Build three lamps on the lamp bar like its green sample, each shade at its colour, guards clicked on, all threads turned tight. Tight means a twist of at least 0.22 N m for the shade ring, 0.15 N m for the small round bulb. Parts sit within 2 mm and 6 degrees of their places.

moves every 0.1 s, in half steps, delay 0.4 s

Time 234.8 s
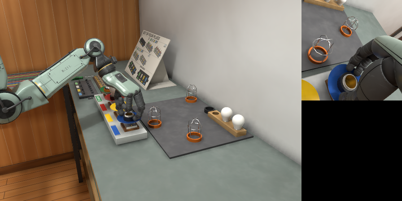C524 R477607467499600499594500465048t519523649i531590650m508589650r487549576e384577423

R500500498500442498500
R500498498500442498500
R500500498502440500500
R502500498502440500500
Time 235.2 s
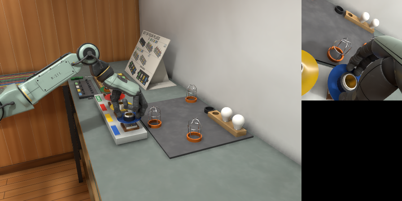C524 R477607467500600500599500515048t519523649i531590650m508589650r487548579e376576418

R502500500500440500500
R500500500500440500500
R500500498500434500500
R502500498500428502500
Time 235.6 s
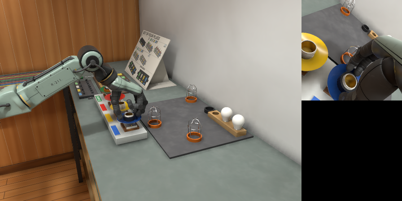C524 R477607467500600500579500561048t519523649i531590650m508589650r487549580e377576420

R502500500500426502500t500502500i500496499m500498500
R502502500500426502500t500505500i500494499m500495500
R502504498498432502500i500494500
R500502498498452502500t500504500m500495500
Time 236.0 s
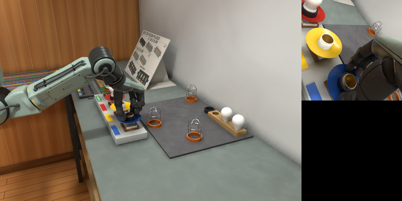C524 R477607467501600500545499589048t519523649i531590650m508589650r487549580e387577423

R500500500500476502500t500501500i500501500m501500500
R498500500500502502500t500505499i499498499m500499499r500500498
R498502500500528502500t500509498i499497499m500498499r500500496
R498502500500558500500t500506499
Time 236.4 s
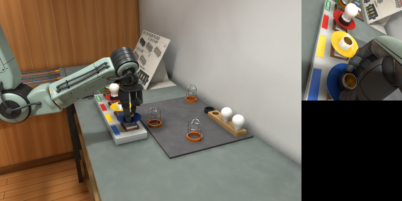C524 R477607467501600500498500600039t519526649i531585650m508585650r487549580e401575425

R498500500500578500500t501506499m500497499r500500496
R498500502500580500500t502507499i500496499m500496499r500500497
R500500502500572498500t502509498i500495499r500500497
R500500500500568498500t502510498m500495499r500501497
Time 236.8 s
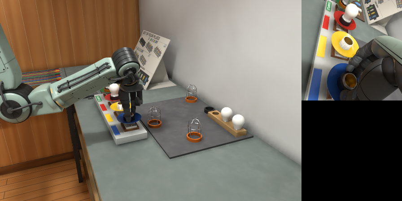C524 R477608467500600500518500598038t519528648i531585650m508585649r487549576e396576424

R500500500500566498500r500501497
R500500502500562498500t502512498i499494499m500494499r500501497
R500500502500560498500r500501497
R500500502500558500500
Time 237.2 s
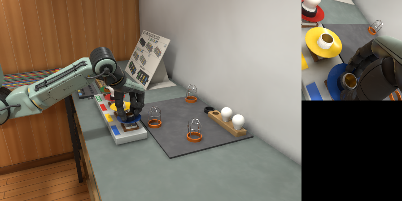C524 R477608467499600500568500574037t519528648i531584649m508584649r487549572e381577422

R500500502500558500500
R500500502498558500500r500501499
R500500502498558500500
R500500502500560500500
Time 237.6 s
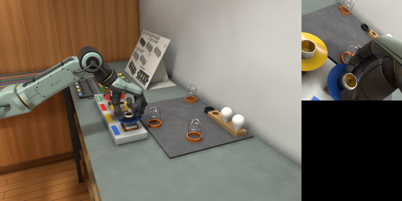C524 R477608467500600501595500530037t519528648i531584649m508584650r487550569e375576419

R502500502500564500500
R502500502498568500500
R502500502498572500500t502509499i499496500m500496499
R502498502500574502500t501503500i500499500m500499500
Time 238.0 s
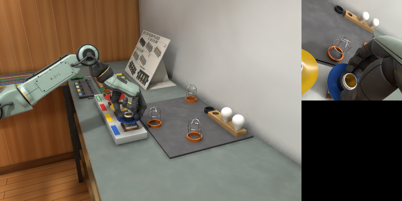C524 R477608467500600501599500486037t519528648i531584650m508584650r487551568e378576419

R502496502500560502500t501500500i500501500m500501500
R502498502498502502500t500499500
R500498502498444502500i500501500m500501500
R496496498500424500500t500499500i500502500m500501500
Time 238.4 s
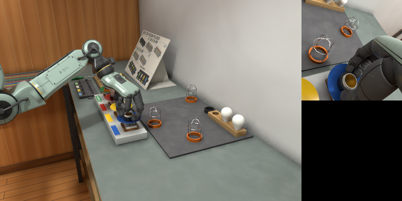C524 R477607467501600501581500442038t518527649i531584650m508584650r487551568e388576426

R496496496500426500500t500497500i500504500m500504500
R500500498500430500500m500503500
R502502500500434498500m500503500r500499501
R500500500500438498500i500501500r500498506
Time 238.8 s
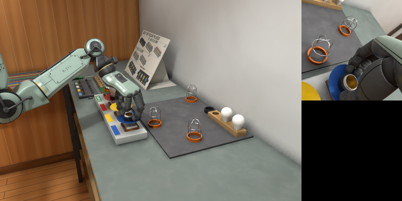C524 R477607467500600500593500463041t519525649i531585650m508586650r487551568e384577423

R498500500502440500500i500501500r500497508
R500500498502440500500t501500500r500498508
R502500498500440500500r500499506
R502500500500440500500
